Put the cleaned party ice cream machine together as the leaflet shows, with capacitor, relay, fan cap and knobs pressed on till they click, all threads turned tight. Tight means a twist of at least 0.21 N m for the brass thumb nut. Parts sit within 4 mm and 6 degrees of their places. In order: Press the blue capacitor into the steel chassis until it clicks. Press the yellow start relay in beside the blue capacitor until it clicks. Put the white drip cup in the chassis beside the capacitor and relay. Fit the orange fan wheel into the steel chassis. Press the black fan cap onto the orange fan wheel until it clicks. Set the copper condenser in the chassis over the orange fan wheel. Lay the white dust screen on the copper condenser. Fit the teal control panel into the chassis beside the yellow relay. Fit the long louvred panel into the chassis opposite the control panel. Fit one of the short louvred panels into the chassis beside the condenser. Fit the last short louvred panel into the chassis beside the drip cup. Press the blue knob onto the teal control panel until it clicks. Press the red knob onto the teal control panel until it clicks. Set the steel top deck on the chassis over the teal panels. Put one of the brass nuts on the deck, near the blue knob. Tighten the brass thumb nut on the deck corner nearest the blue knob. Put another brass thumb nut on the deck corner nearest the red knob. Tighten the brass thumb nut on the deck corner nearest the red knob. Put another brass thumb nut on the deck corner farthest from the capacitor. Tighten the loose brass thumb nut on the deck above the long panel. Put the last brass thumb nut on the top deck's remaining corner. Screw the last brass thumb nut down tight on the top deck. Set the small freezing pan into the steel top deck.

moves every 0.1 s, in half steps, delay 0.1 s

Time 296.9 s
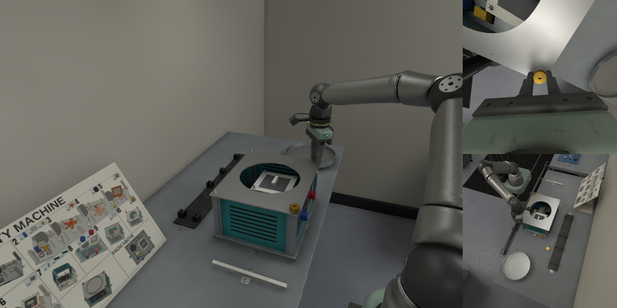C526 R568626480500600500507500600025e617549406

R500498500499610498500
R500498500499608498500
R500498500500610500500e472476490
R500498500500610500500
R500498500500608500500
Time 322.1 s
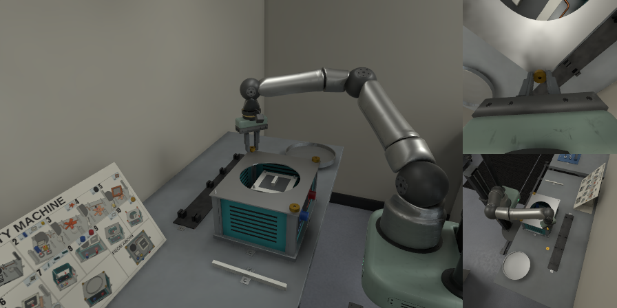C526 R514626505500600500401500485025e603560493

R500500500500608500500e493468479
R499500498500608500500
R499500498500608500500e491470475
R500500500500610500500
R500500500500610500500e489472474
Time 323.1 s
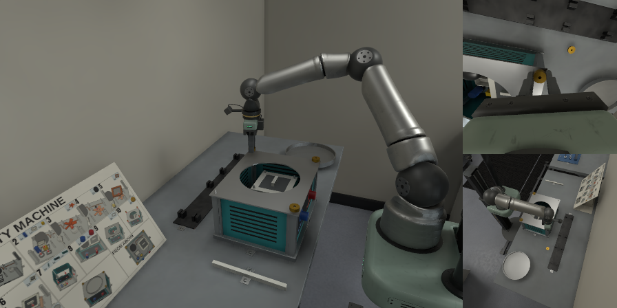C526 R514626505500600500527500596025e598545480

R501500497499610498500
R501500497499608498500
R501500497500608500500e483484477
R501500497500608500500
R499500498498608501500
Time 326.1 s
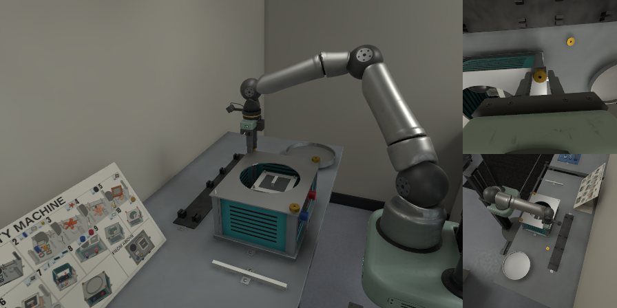C526 R514626504500600500520500598034e599545480

R501500502500392500500e514530531
R499498498500392500500
R500500500500392500500
R500502500500390500500e512532527
R500502500500390500500
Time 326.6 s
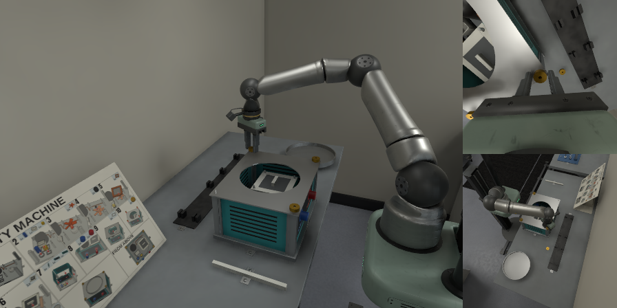C526 R514625505500600500432500574034e601552486

R500500500500392500500e510536527
R500500500500392500500
R501502502500392500500
R500500500500392500500e505534522
R502500499500392500500
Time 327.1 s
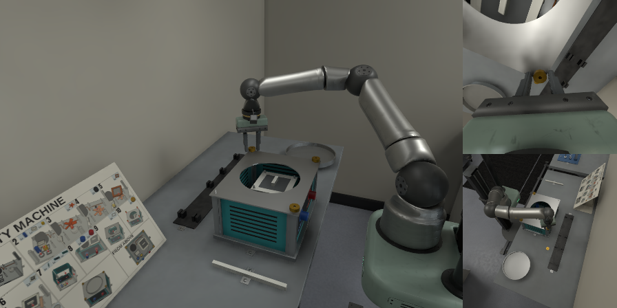C526 R514625505500600500405500468034e604563495

R500502500500390500500
R500500500500398500500e502532517
R500500500500438500500
hold
R499500498
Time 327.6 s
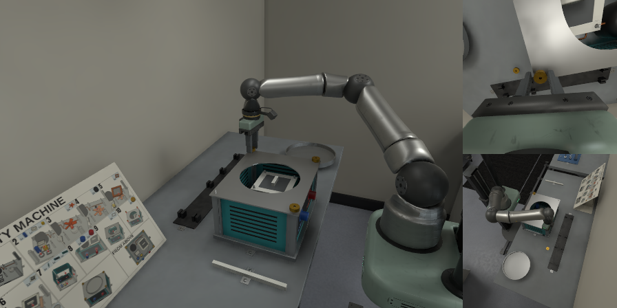C526 R514626505500600500448500414034e604569498

hold
R500500500500508500466
R500500500500546500500
R500500500500588500500e500476487
R500500500500606500500
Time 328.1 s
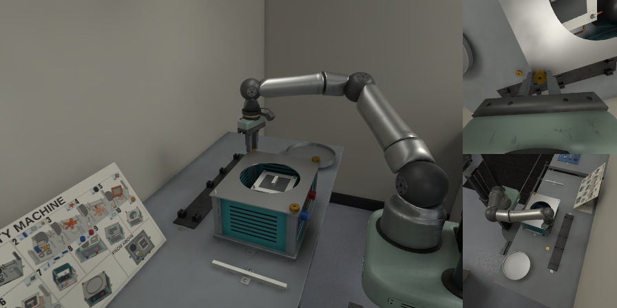C526 R514626505500600500422500438026e604566497

R500500500500608500500
R500500500500610500500e497468481
R501500502500610500500
R501500502500608500500e493468479
R503500501502608499500
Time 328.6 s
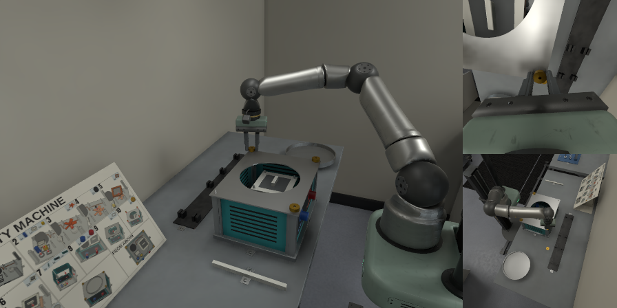C526 R514626505499600500407500536026e603557491

R503500501501610497500e489468474
R502500499499610498500
R502500499500608500500e489472474
R502500499500608500500
R502500499499608498500
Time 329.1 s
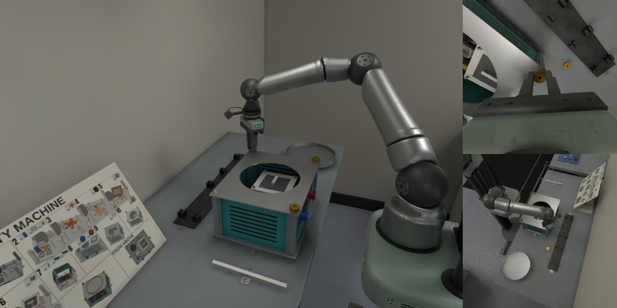C526 R514626505500600500485500599025e600548483

R502500499499608498500e485474472
R502500499500610500500
R502500499500610500500e485478472
R502500499500608500500
R502500499500608500500
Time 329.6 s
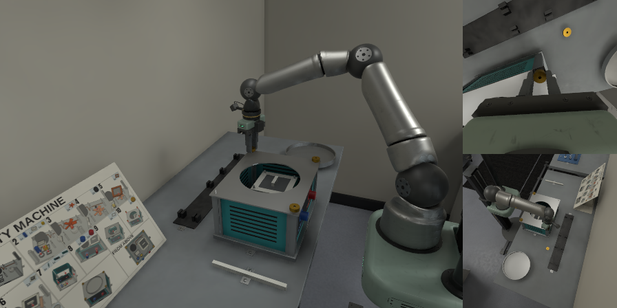C526 R514626505500600500579500562025e596542475

R502500499500608500500e482482475
R502500499500610500500
R502500499500608500500
R502500499500608500500e485488476
R502500499500608500500
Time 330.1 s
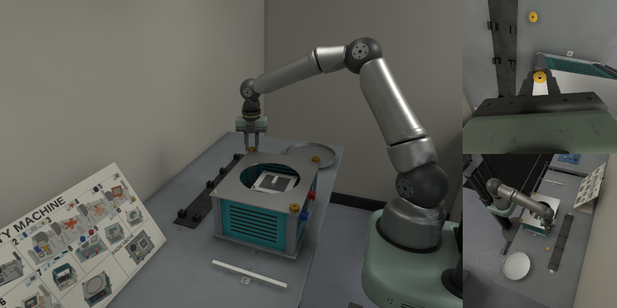C526 R514626505500600500593500463025e591537468

R502500499500610500500
R502500499500610500500
R502500499500600500500e486492482
R502500499500562500500
hold
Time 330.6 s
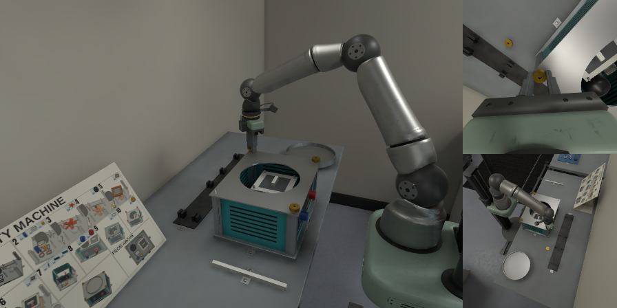C526 R514626505500600500528500404025e587535462

hold
hold
R502500499500452500510
R502500499500406500509
R500500500500390500500e518510525
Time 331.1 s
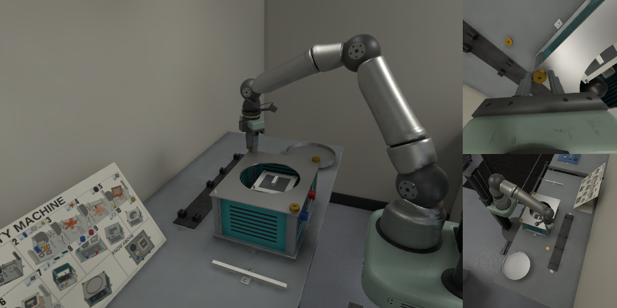C526 R514626505500600500550500413035e587535463

R497500499500390500500
R500500500500392500500
R500500500500392500500e519516528
R500502500500390500500
R501500502500390500500
